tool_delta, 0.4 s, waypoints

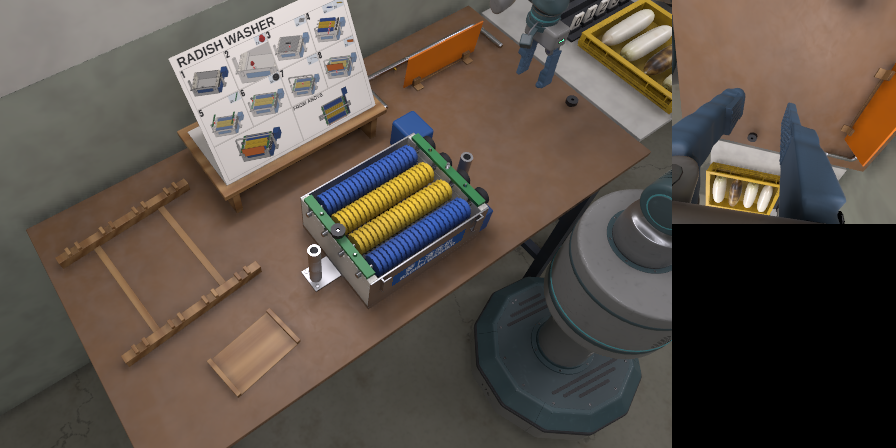R 449 974 1019, 1 100 -1, -58 1 82, 48. Base. Camera 1172, 0 86 52, 100 0 0

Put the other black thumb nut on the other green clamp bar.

R368484586498501496500
